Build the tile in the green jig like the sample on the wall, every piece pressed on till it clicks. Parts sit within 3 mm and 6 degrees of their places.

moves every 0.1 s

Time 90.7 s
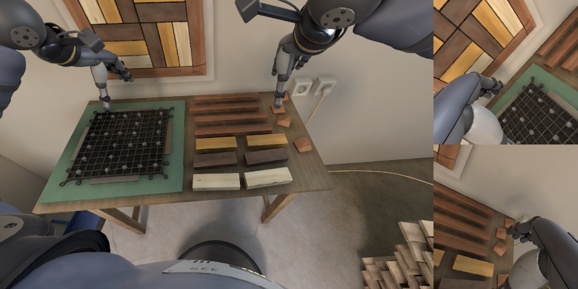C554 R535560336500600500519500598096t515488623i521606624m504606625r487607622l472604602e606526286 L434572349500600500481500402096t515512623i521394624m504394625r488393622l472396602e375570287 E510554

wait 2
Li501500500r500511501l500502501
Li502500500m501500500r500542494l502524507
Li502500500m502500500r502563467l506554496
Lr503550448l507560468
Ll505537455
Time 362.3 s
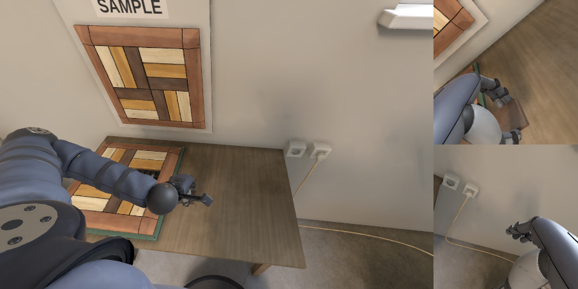C547 R615565267500600500542500591096t515488623i521606624m504606625r487607622l472604602e626550174 L473643325502600501489501401041t515481624i524426625m507425625r490459557l478459552e396572317 E524547

L458500529
L458500529500500499500
L458500529t502472493r500498499
L458499530
L458499529500500499500
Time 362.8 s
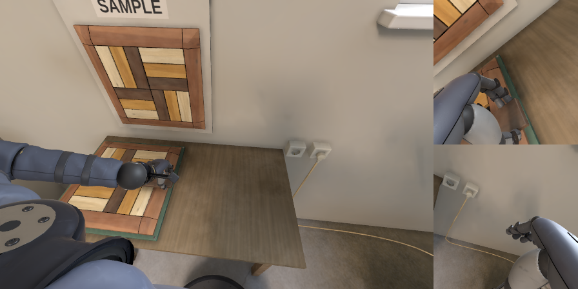C547 R615565267500600500542500591096t515488623i521606624m504606625r487607622l472604602e626550174 L450644341503600501489501401041t515481624i524426625m507425625r490457556l478458551e379557299 E524547

L459500529
L462500527501501499500
L470500521
L479499514
L490499507
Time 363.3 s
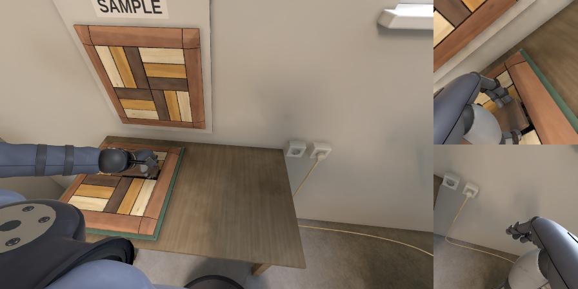C547 R615565267500600500542500591096t515488623i521606624m504606625r487607622l472604602e626550174 L434643352504600502488502401041t515482624i524426625m507426625r490457556l478458551e374551290 E524547

hold
hold
hold
L500500500
L500503500
L500508500
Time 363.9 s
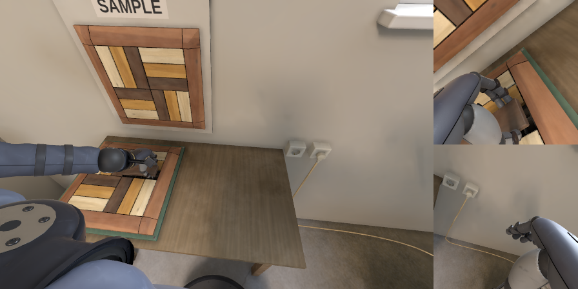C547 R615565267500600500542500591096t515488623i521606624m504606625r487607622l472604602e626550174 L434644353504600502488502401041t515482624i524426625m507426625r490457556l478458551e374551290 E524547

L501511500
L500509501500499500500
L500507500
L500506499
L500504499t501485497i499507499m500507498
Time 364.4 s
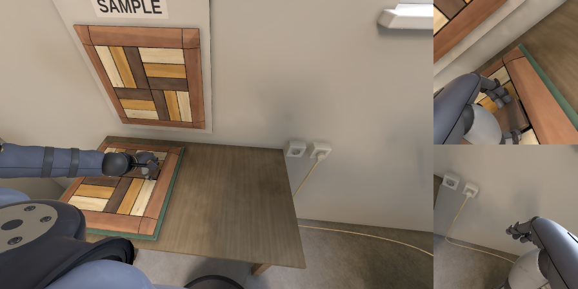C547 R615565267500600500542500591096t515488623i521606624m504606625r487607622l472604602e626550174 L434649352504600502489502401041t515482624i524426625m507426625r490457556l478458551e375552292 E524547

Lt501500500i500501500m500501500
Lt500501500i500499500m500499500
Lt500502500i500497500m500497500
L500500500t500503500i500496500m500496500
Lt500505500i500495500m500495500r500501502l500501501
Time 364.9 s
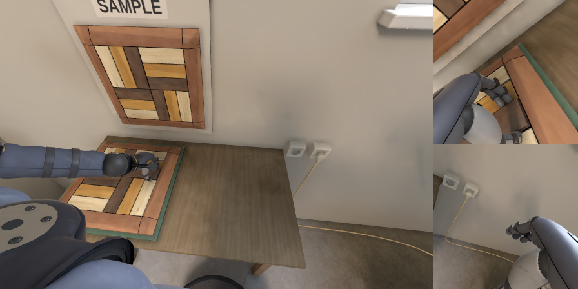C547 R615565267500600500542500591096t515488623i521606624m504606625r487607622l472604602e626550174 L434649353504600502489502401047t515485624i524423625m507422625r490457556l478458551e375553293 E524547

Lt500503500i500497500m500497500r500502505l501502505
Li500499500r500501504l500501504
L496497503501500500500r500503504l501502504
L489492509503500500500t500499500r500502504l500501504
L480491516506500501500l501501504
